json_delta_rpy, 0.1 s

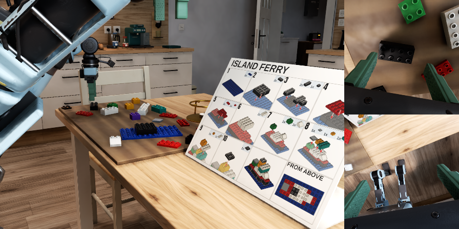R 419 -199 371, 0 0 -100, 0 -100 0, 110. L 364 582 70, 1 -1 -100, -22 -98 1, 76. Base. Camera 190 -823 341, 34 91 -25, 94 -35 0

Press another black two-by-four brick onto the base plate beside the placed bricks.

{"left": {"position": {"x": -0.8, "y": 2.5, "z": -3.1}, "rotation": {"roll": 0.0, "pitch": -0.1, "yaw": 0.6}}}
